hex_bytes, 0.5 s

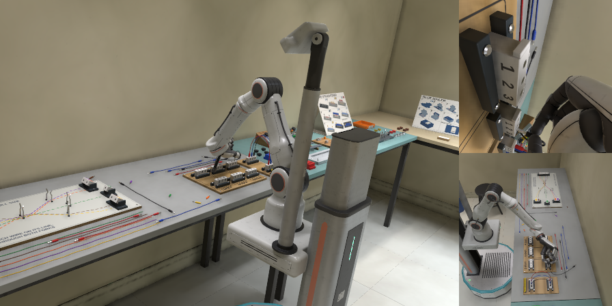R 118 706 2180, 75 36 56, -60 0 80, 0, tips 25 55 155, 27 76 157, 9 64 88, -14 61 79, -31 59 72. Base. Camera 785, 4 31 95, 99 -12 0

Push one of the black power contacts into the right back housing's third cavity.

822800812800800800FF9800800800800800800800800800800800800800800800800800800
